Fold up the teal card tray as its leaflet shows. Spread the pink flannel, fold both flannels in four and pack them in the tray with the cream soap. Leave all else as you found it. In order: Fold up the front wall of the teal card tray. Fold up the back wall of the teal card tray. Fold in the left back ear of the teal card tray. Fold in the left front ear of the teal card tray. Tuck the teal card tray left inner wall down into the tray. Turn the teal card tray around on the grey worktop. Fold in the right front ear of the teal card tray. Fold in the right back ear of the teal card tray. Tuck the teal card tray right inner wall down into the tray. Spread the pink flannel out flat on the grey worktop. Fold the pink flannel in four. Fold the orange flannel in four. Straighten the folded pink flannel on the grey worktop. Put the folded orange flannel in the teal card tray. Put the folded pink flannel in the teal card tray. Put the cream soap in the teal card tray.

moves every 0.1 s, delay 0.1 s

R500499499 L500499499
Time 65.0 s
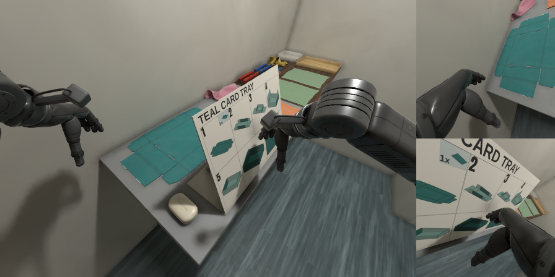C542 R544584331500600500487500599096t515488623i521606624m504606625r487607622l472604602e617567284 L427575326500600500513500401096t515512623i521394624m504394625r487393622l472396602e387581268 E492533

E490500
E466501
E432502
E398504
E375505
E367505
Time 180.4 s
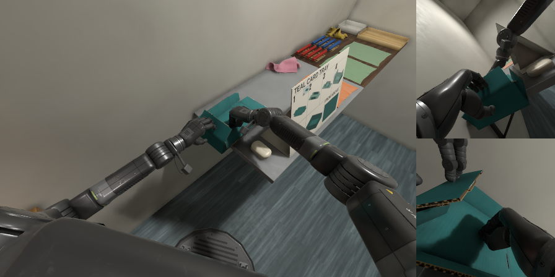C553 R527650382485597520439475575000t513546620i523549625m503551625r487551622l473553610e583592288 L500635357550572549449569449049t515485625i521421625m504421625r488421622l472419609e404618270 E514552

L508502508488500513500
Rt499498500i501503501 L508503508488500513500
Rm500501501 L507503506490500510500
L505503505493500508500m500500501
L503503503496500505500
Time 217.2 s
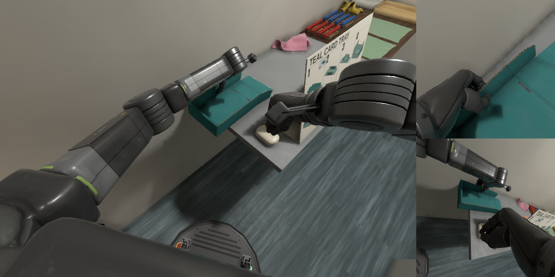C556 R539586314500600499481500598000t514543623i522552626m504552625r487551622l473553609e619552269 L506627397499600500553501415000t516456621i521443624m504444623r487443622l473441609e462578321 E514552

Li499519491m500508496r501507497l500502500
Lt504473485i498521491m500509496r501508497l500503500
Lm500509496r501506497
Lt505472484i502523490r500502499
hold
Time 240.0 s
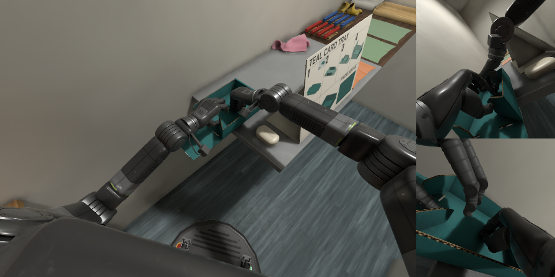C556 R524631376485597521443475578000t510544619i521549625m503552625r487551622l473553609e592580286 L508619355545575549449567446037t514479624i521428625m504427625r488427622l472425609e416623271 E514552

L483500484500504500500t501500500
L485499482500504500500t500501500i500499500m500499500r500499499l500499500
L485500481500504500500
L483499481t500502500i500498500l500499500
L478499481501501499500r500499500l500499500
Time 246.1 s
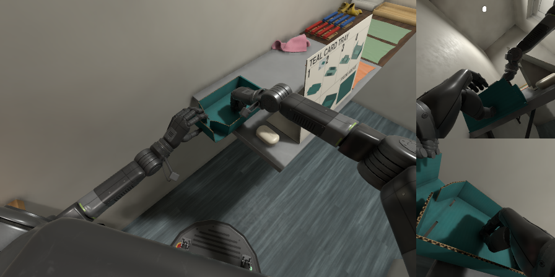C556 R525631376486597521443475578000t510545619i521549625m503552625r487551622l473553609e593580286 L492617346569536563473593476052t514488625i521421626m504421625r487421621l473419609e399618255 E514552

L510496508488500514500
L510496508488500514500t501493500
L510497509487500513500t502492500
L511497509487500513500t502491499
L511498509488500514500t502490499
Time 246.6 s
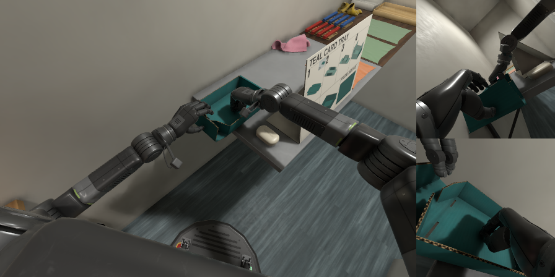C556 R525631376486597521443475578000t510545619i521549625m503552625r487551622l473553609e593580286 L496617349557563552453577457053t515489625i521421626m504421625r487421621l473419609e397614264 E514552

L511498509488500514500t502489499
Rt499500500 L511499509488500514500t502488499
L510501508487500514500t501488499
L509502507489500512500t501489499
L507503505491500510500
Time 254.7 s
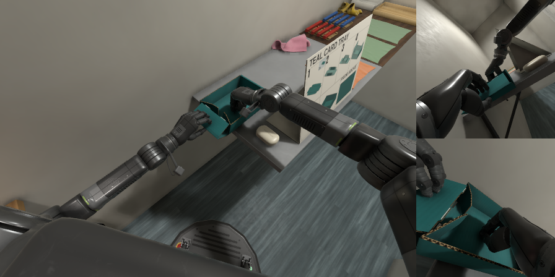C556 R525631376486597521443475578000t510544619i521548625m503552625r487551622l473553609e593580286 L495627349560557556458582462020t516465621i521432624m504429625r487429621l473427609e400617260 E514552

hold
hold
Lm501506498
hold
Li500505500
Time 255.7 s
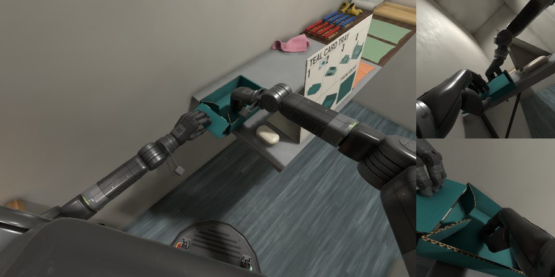C556 R525631376486597521443475578000t510544619i521548625m503552625r487551622l473553609e593580286 L495626349561556557459583462017t516464621i521433624m504432623r487428621l473426609e400617260 E514552

L503493501502500498500t501493499i500500501m500501501r500502500l500502500
L502493501502500498500t500501500i500493501m500494501r500495500l500496500
L502493501503500497500t500501501i500499501m500499501r500502500l500502500
L501495501t500509501i500494500m500494501r500496500l500496500
L501496501502500498500t500507502i500501500m500498502r500502500l500502500
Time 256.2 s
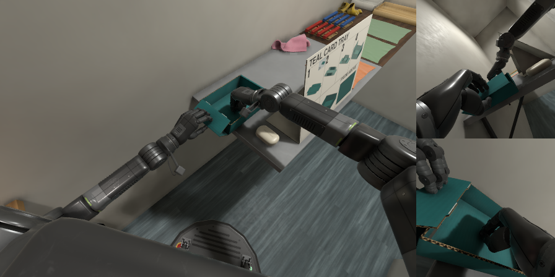C556 R525631376486597521443475578000t510544619i521548625m503552625r487551622l473553609e593580286 L496624349562552559462586465022t515466622i521429625m504429624r487425621l473424609e401618259 E514552

L501496501502500498500t500514502i500495501m500492502r500496500l500496500
L501497501502500497500t500519501i500490501m500487501r500492500l500493500
Lt500519500m500486500r500491500l500493500
L501499500t501515500m500489500l500494500
Lt500504500i500497500m500498500
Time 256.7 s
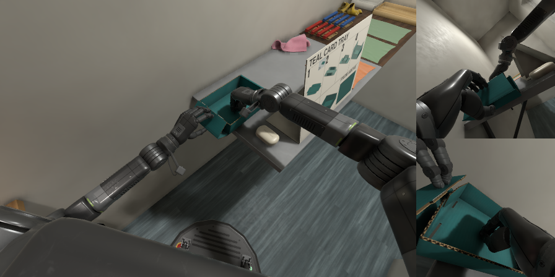C556 R525631376486597521443475578000t510544619i521548625m503552625r487551622l473553609e593580286 L496622350564547560466588468055t515488624i521420626m504416626r487419621l473417610e402619259 E514552

Lt500498501m500503500
Lt499495500m500505500
hold
Lm500503500
Lm500501500
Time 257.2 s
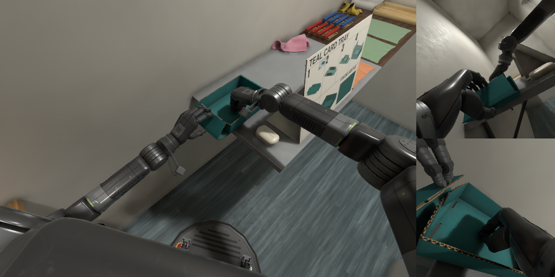C556 R525631376486597521443475578000t510544619i521548625m503552625r487551622l473553609e593580286 L496622349564547560466588468059t515490624i521417626m504416625r487417621l473414610e402619259 E514552

L501499501t500495500i500502500m500502500r500505500l499505500
L502498502500500501500t501490499i500505499m500503499
L503497502t501491500
L504495502499499501500t500493500i500503500m500503500r500503500l500503499
L504495502
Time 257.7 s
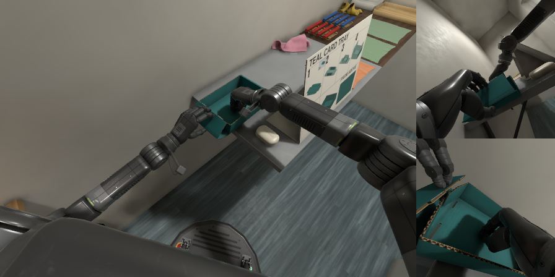C556 R525631376486597521443475578000t510544619i521548625m503552625r487551622l473553609e593580286 L497622350564548560465588468051t515486624i521421625m504418625r487421621l472419610e403619259 E514552

L504495503499500501500t500498500i500499500m500501500r500499500l500499500
L504495503t500501500i500498500m500499500r500496500l500496500
L504495503499500501500t500502500i500497500r500495500l500495500
L504496503t500502500
Ll500498500
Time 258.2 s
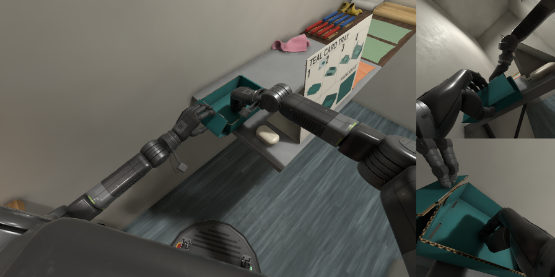C556 R525631376486597521443475578000t510544619i521548625m503552625r487551622l473553609e593580286 L498621351563550560464587466055t515489624i521420625m504419625r487419621l472418609e403619261 E514552

L502498501
Lt501496500
hold
L501499501t501497500r500501500l500501500
L502498502499500501500t501492500i500503500m500501500r500506500l500506500
L503496503498500502500t501484499i500507500m500504500
L504495503498500503500t501475497i500512499m500506499
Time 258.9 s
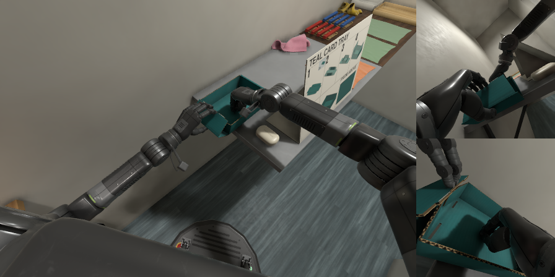C556 R525631376486597521443475578000t510544619i521548625m503552625r487551622l473553609e593580286 L498620351562551559463586465058t515491624i521419625m504418625r487419621l473417609e403619261 E514552

L505495503498500503500t501477496
L505494503497500503500t501483497i500509498m500507499r500502500l500502500
L505495503497500503500t500494499i500504499m500506500r500507500l500507500
L503496503t500502501i500501501r500509500l500509500
L502498501499500501500t500502501i500500501r500508500l500508500
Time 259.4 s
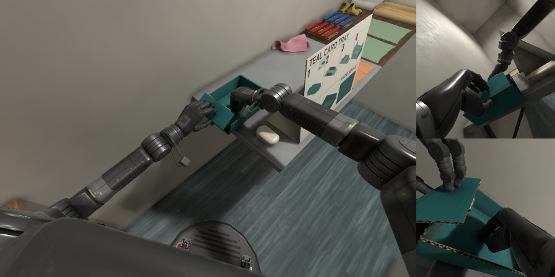C556 R525631376486597521443475578000t510544619i521548625m503552625r487551622l473553609e593580286 L500618353560557557459582461026t516471622i521433624m504428624r487426621l473424609e403618265 E514552

Lt500502501m500501501r500505500l500505500
Lm500501501r500503500l500503500
Lt500501500r500502500l500502500
Lm500502500r500502500l500502500
Lt500501500l500502500
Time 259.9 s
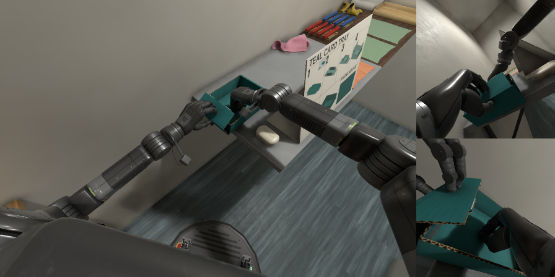C556 R525631376486597521443475578000t510544619i521548625m503552625r487551622l473553609e593580286 L500618353559558557458582460028t516475624i521433625m504430625r487435621l473433609e403618266 E514552

hold
hold
Lt500501500
L501500501
L503499502498500502500i500498500m500499500r500497500l500497500
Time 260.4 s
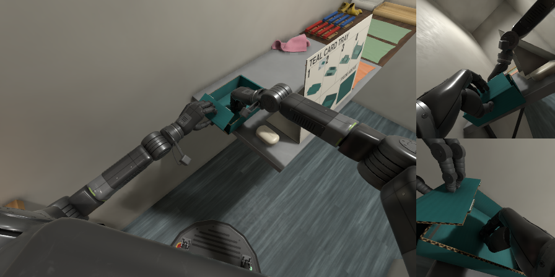C556 R525631376486597521443475578000t510544619i521548625m503552625r487551622l473553609e593580286 L500618353559558557458582460029t515476624i521433625m504431625r487436621l473434609e403618266 E514552

L505497504497499503500t500502501i500495501m500496501r500492500l500492500
L507495506495499505500t500503501i500495501m500495501r500491500l500490500
L509496506493499507500t500503500i500495500m500495500r500492500l500492500
L509497507492499509500t500502500m500496500
L508498507492499509500t500501500i500497500r500497500l500497500
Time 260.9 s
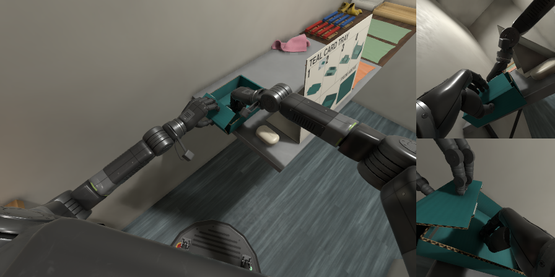C556 R525631376486597521443475578000t510544619i521548625m503552625r487551622l473553609e593580286 L502617355555565553454576455039t515481625i521427625m504427626r487427621l473425609e404617271 E514552

L507499507492500509500t500501500m500497500r500498500
L507499506491500509500t500501500i500498500m500497500r500498500l500498500
L507499506491500509500m500497500
L507499506491500509500i500498500m500497500r500498500l500498500
L507500506491500509500i500499500
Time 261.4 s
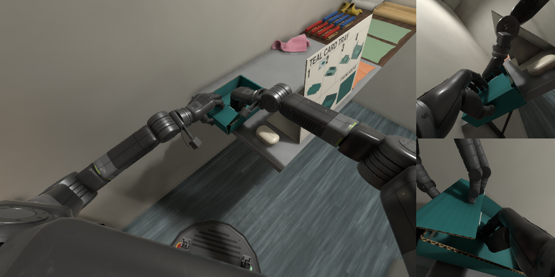C556 R525631376486597521443475578000t510544619i521548625m503552625r487551622l473553609e593580286 L505617357543579543444561445046t514485624i521424625m504423625r487424621l473422609e406613283 E514552

L507501506491500509500t501500500i500499500
L507502505492500508500t501499500
L506502505492500509500m500501500
L505503503491500509500t500497500i500501500m500500501r500503500l500503500
L504504503491500509500t501491499i500504500m500502500r500505500l500505500
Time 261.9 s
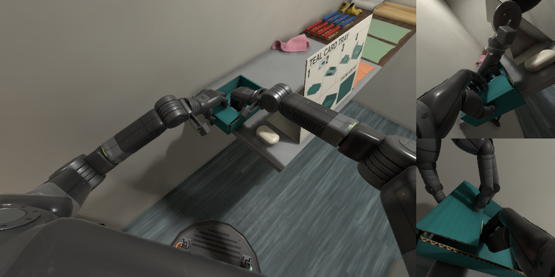C556 R525631376486597521443475578000t510544619i521548625m503552625r487551622l473553609e593580286 L507618360531590531436544437049t515485624i521423625m504421625r487422621l473420609e411608293 E514552

L503506502491500509500t501485498i500507499m500503499
L503506502492500509500t501482497i500508499m500505499
L502506502492500508500t501487498i500506499m500503499
L502507502492500508500t501492499i500503500m500502500r500502500l500502500
L502509502491500509500t501496500i500501500m500500501
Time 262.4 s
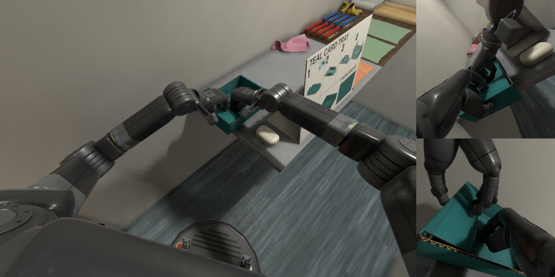C556 R525631376486597521443475578000t510544619i521548625m503552625r487551622l473553609e593580286 L508621360517597517431524432037t515478624i521427625m504425625r487427621l473425609e417604301 E514552

Rm500499500 L502510502492500509500
L501510501493500507500
L500509500494500506500
L499510499495500505500
L499509498496500504500t500494499i500502500m500503499r500503500l500503500
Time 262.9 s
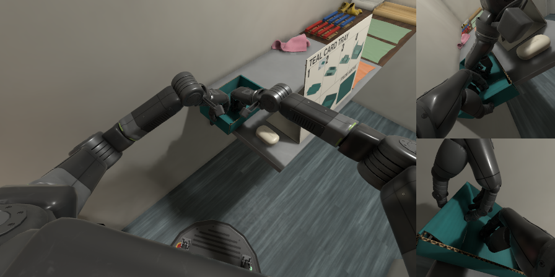C556 R524631376486597521443475578000t510544619i521548625m503552625r487551622l473553609e592580286 L508624360504600505429506430037t515478624i521428625m504425625r487429621l473427609e422601306 E514552

L498508498497500503500i500503500r500501500
L499505499498500502500r500501500
L499504499i500503500r500501500l500502500
L500502499499500501500t500496500m500501500
Lt500495499i500503500r500502500
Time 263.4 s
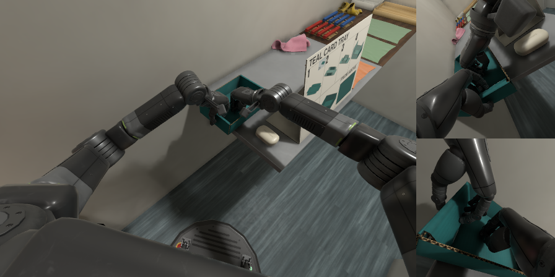C556 R524631376486597521443475578000t510544619i521548625m503552625r487551622l473553609e592580286 L507627360500600500429500430031t515475623i521430625m504427624r487430621l473430609e424601307 E514552

Lt500494499i500504500m500502500
Lt501492498i500505499m500503500r500502500l499501500
L499502499501500499500t501491498i500505499r500502499l499502500
L499504499t501490498i500506499m500503500r500502499
L499504499502500499500t501489498r500502500
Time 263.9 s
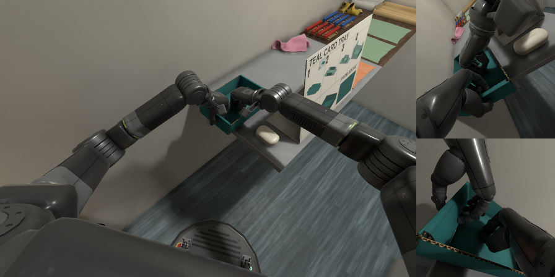C556 R524631376486597521443475578000t510544619i521548625m503552625r487551622l473553609e592580286 L507627359499600500429499430027t515473623i521432625m504430625r487432621l472431609e424601307 E514552

L499504499502501499500t501489498i500506499m500502500
L499504499t501487497i500507498m500503499l500502500
L498505499501500499500t501486496i500507498m500503499r500502500
L498505499t501486496i500508498m500503499
L498505499500500499500t501485496i499509498
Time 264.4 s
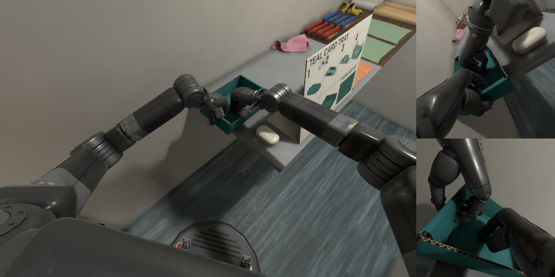C556 R525631376486597521443475578000t510544619i521548625m503552625r487551622l473553609e593580286 L506628359501600502428502431021t516470623i521435624m504433624r487434621l472434609e422601306 E514552

L497506498t501484496r501503499
Lt501483495i499511497m500504499l500501500
L497506498t501483495i500513497m500505499
Lt501482494i500514496m500506498
hold
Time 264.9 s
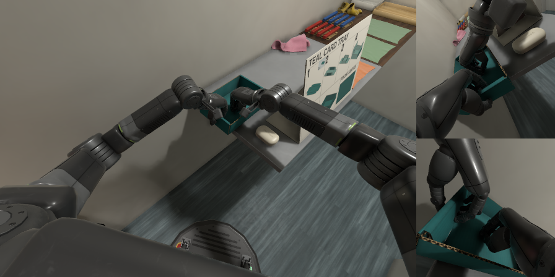C556 R524631376486597521443475578000t510544619i521548625m503552625r487551622l473553609e592580286 L506628359502600503428503431020t516468623i521434625m504433625r488433621l472435609e421602305 E514552

Lt501481493i499515495m500507498r500504499
Lt502480493i499516495
Lt502479492
Lt502478492i500516495m500507498r500504499
Lt502477491i500517495m501508498r500505499
Lt502476490
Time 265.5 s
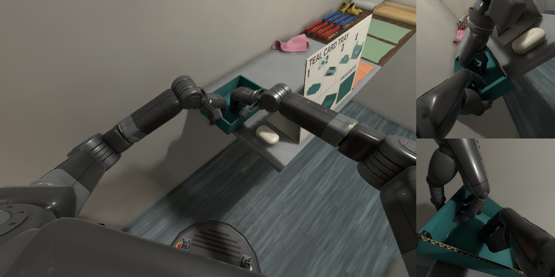C556 R524631376486597521443475578000t510544619i521548625m503552625r487551622l473553609e592580286 L506628359502600503428503431019t515467623i520434625m504433624r487434621l472435609e421602305 E514552

Lt502474489i499519494m501509497l500502500
hold
L498504499t503472488i499520493r501505498
L498501499
L498499499t503470487i500521493m500510497r501506498
L498498499
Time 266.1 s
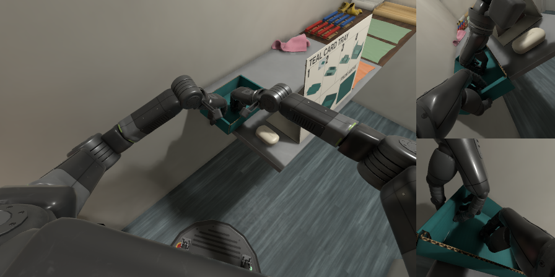C556 R524631376485597521443475578000t510544619i521548625m503552625r487551622l473553609e592580286 L506628358502600502428503431018t515467623i520435625m505434625r488434621l472437609e421602305 E514552

L498498499t503468485i499523492m500512496r500505499l500501500
Lt503467484i499524491
Lt504465483i499525490m500513495r500506498l500502500
hold
Lt504463481i497525489m500514494r501506498
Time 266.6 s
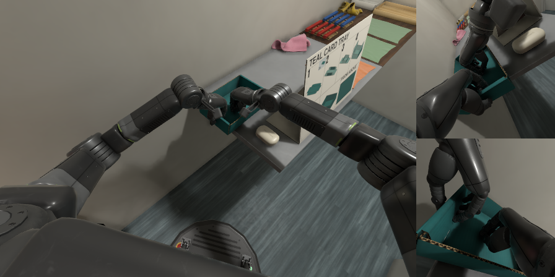C556 R524631375485597520443475578000t510544619i521548625m503552625r487551622l473553609e592580286 L505627358502600502428503431017t516467623i522435625m504434625r487435621l472438609e421601305 E514552

Ll501503499
hold
hold
hold
hold
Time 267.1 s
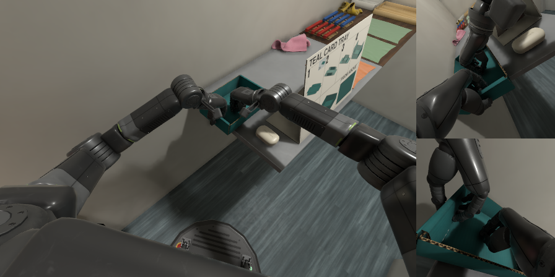C556 R524631375485597520443475578000t510544619i521548625m503552625r487551622l473553609e592580286 L505627358502600502428502431015t516466623i521437625m504436624r488436621l473439609e421601305 E514552

hold
hold
Lt503468483i499519492m501507498
hold
hold
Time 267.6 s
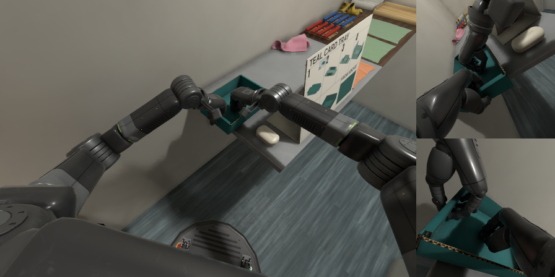C556 R524631376486597521443475578000t510544619i521548625m503552625r487551622l473553609e593580286 L505628358501600501428502431004t516461622i522443623m504441623r488440620l473440609e420602305 E514552

R501504497 L502498500
R501501497
R501493497
R501484497
R501473497499501500500m501498500e507485502 L501499499
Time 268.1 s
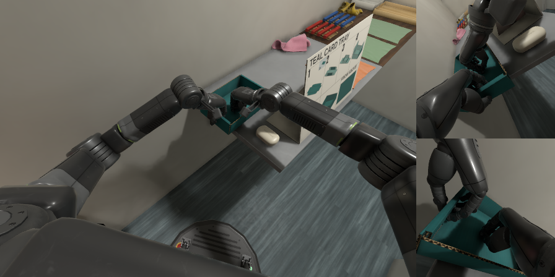C556 R525631375486597519443476579000t509544619i521548625m503553625r487551622l473553609e593579285 L505628358501600502428502430004t517461622i527444624m505442623r488440620l473440609e421601305 E514552

R502467496499502500500t500501500e508481502 Li493519491m500508496r500502500l501502500
R504464494499503499500t499493501i500501500
R506464490499504499500t499491501i501508501m500505500r500508500l500507500 L500499499
R509466479499507499500l500505500 Lt507469484i504519492r500502500l499500500
R511471467499509500500t501494501i500509501m500506500r500508500l499507500
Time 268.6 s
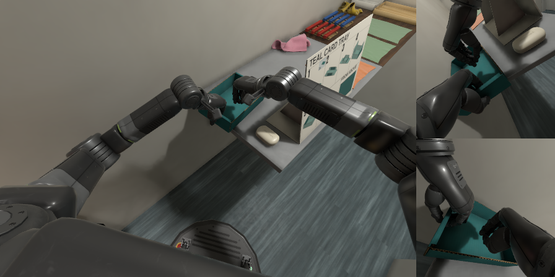C556 R526618373487597519445477580000t509541620i521548625m504552626r487551622l473553609e597571285 L505628358502600502428503431003t513460622i516442624m505442623r488441620l474441609e420602305 E514552

R514476457500511500500t502496501i499507500m500505499r500505500l500506500
R515481453500513500500t503496502i499506500m500505500r500505500l500506500 L501499499i500521490r500503499l499500500
R515485452500514500500t503495502i500506500m500506500r500505500l500506500 L502498500
R515487452501515501500i500504500 L504497503
R516490452501516501500t502495501i500505500m500505500r500505500l500505500e519500479 L506496506
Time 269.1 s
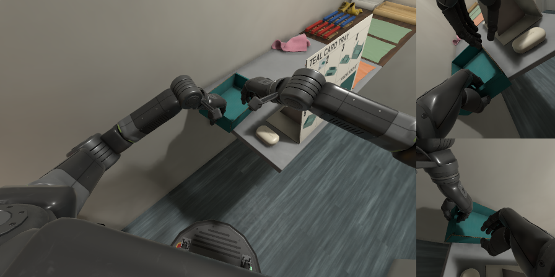C556 R532605354491597521462477590016t511531622i521562626m503562626r487563622l472565610e610569276 L505628358502600502428503431003t514460622i517441624m505442623r488442620l473441609e420602305 E514552

R517492452500516500500t502497501r500503500l500503500 L508497509
R517495454500516500500t501495501i500506500m500506500r500506500l500506500 L508498510t506470483i503521491m500509495l500501500
R518498454500516500500t501497501i500503500m500503500r500503500l500503500 L508498512
R519500454500516500500t501494501i500506500m501506500r500506500l500506500 L507498514
R520501454500516499500t501498500i500502500m501502500r500502500l500502500 L507499517
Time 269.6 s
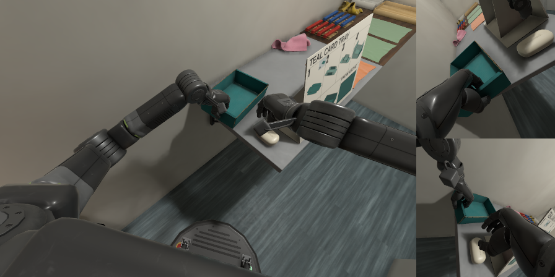C556 R541601332496597525488475596029t514525624i521569626m503569626r487570622l472572610e619570265 L509627363502600502428502431003t514460622i518441624m504442623r488443620l473442609e425600308 E514552

R517500462500513499500t501495501i500506500m500505500r500505500l500505500 L507499518
R512501472500509499500t501497500 L506500516
R507500485499505499500 L506499514
L505500511
Rt500499500 L504501508t505471484l500501500
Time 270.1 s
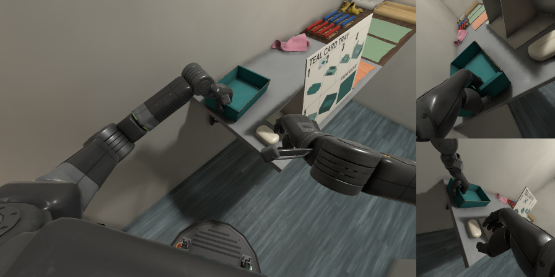C556 R548601316502597526506474596041t515519625i521575626m504575626r487575622l472577610e622572259 L512627371502600502428502431003t515460622i518441624m504442623r488443620l473442609e431598311 E514552

R499500499500500500500 L503501504t504477489i501517493m500507496
Re501497500 Lt501492497i501506498m500502499r500501500l500501500
L499499500t500501500i500499500m500499500r500499500l500499500
Lt500501500i500499500m500499500r500498500l500497500
Lt500501500i499498500m500498500r500497500l500496500
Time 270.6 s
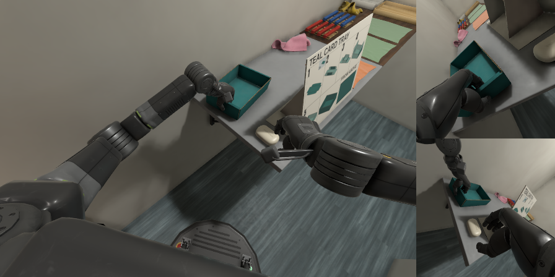C556 R549602316502597526507474596042t515518624i521575626m504575626r487575622l472577610e622571259 L514627373502600502428502431006t514461622i519440625m504441623r488442620l473443609e433598312 E514552

Lt500501500i500498500m500498500r500497500l500496500
Lt500507500i500494500m500494500r500494500l500493500
Lt501512501i502493500m500492501r500493501l500491500
Lt501510501m500494501
Li502499500m500498501r500496501
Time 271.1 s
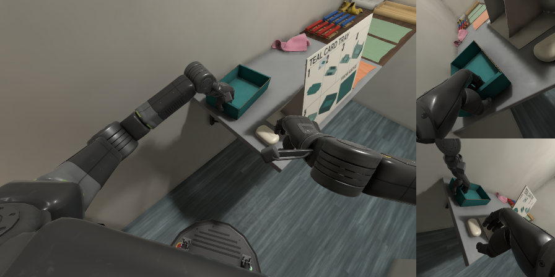C556 R549602316502597525507474596042t515518624i521575626m504575626r487575622l472577610e622571259 L513627373502600502428502431015t514466623i518435625m504436623r488437620l473436609e433598312 E514552

Lt500502501m500500501l500498500
Li501501501
hold
hold
L500499499
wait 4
L499498498
hold
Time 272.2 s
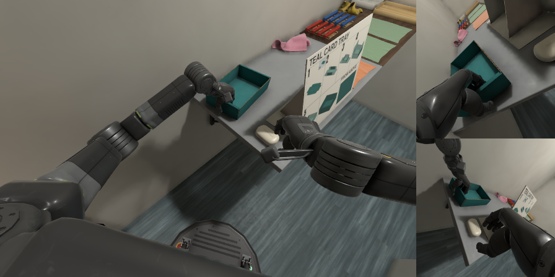C556 R549602316502597525507474596042t515518624i521575626m504575626r487575622l472577610e622571259 L513627373502600502428502431027t515474624i521433626m504432625r488432621l473430609e433598312 E514552

hold
L499499499
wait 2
L499493499500499500500
L499486499500498500500
L498477499500496501500
